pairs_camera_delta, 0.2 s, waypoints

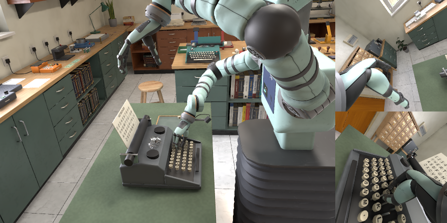R 54 154 1147, -3 93 37, -73 23 -64, 7, tips 13 26 104, 13 53 105, 6 36 56. L -69 -121 684, 7 89 46, 92 -24 32, 81, tips 13 10 103, 18 -89 104, 3 -90 105. Base. Camera 746, -7 -89 -46

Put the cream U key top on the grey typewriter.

R: position x=+0 y=+0 z=+0 rotation rx=+0.1 ry=+0.7 rz=+0.5 grip=+3 thumb thumb_x=+0 thumb_y=-2 thumb_z=+0 index index_x=+0 index_y=+1 index_z=+0 middle middle_x=+0 middle_y=+0 middle_z=+1 | L: position x=+0 y=+0 z=+0 rotation rx=+0.0 ry=+0.6 rz=+0.1 | base forward=+0 left=+0 turn_left=+0.0
